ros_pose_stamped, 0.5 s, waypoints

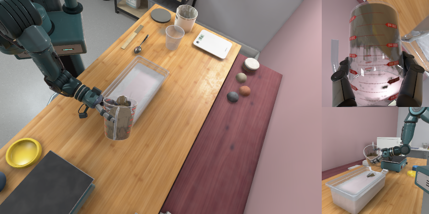R 511 265 1042, 60 75 -27, -67 29 -68, 101, tips 0 -57 123, 10 57 122, -10 60 123. Camera 821 257 1674, -42 24 -87, 26 96 14
pose: {position: {x: 0.5112, y: 0.2652, z: 1.0420}, orientation: {x: -0.593, y: 0.532, z: 0.031, w: 0.603}}
gripper: {position: 0.1015}
thumb: {thumb_x: 0.0000, thumb_y: -0.0574, thumb_z: 0.1229}
index: {index_x: 0.0097, index_y: 0.0567, index_z: 0.1225}
middle: {middle_x: -0.0097, middle_y: 0.0602, middle_z: 0.1232}

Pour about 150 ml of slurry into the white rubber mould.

pose: {position: {x: 0.5110, y: 0.2648, z: 1.0437}, orientation: {x: -0.593, y: 0.530, z: 0.029, w: 0.605}}
gripper: {position: 0.0868}
thumb: {thumb_x: 0.0000, thumb_y: -0.0181, thumb_z: 0.1236}
index: {index_x: 0.0097, index_y: 0.0212, index_z: 0.1231}
middle: {middle_x: -0.0097, middle_y: 0.0288, middle_z: 0.1286}
